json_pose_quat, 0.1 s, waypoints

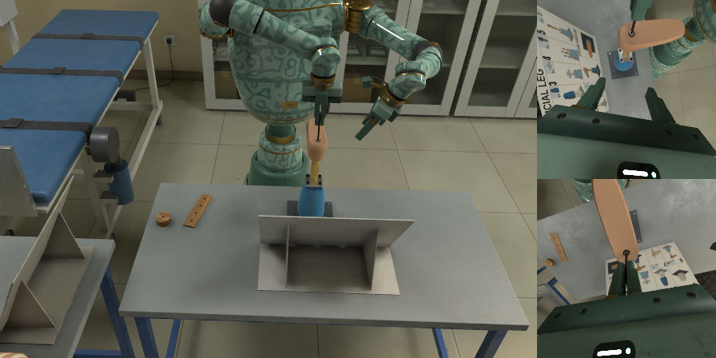R 439 26 1116, 1 1 -100, 24 97 1, 4. L 503 142 1118, -25 -40 -88, -84 54 -1, 70. Base. Camera 1615 -333 1868, -77 14 -62, 17 99 1
{"right": {"position": [0.439, 0.026, 1.116], "rotation": [0.005, 0.123, 0.992, 0.007], "gripper": 0.004}, "left": {"position": [0.503, 0.142, 1.118], "rotation": [0.209, 0.465, -0.852, 0.118], "gripper": 0.070}, "base": [0.000, 0.000, 0.000]}

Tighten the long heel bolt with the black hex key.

{"right": {"position": [0.439, 0.027, 1.114], "rotation": [0.007, 0.120, 0.993, 0.008], "gripper": 0.000}, "left": {"position": [0.503, 0.142, 1.117]}, "base": [0.000, 0.000, 0.001]}
